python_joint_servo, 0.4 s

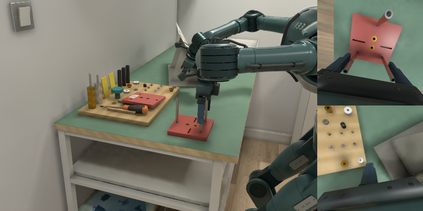R joints 90 44 -103 96 -120 73 56, 571 -254 874, 43 -20 -88, 2 -97 23, 0. L joints 91 39 -102 117 -94 80 80, 382 121 870, 0 0 -100, 2 -100 0, 109. Torso joints 357. Base. Camera 203 1104 1310, 31 -87 -39, -94 -34 1
right.servo_j([1.568, 0.766, -1.800, 1.671, -2.100, 1.267, 0.975])
right.gripper.move(0.000)
left.servo_j([1.592, 0.673, -1.778, 2.040, -1.642, 1.389, 1.391])
left.gripper.move(0.109)
torso.move(0.357)
base.move(0.000, 0.000, 0.000)

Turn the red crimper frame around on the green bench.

left.servo_j([1.592, 0.674, -1.778, 2.050, -1.644, 1.389, 1.399])
left.gripper.move(0.090)
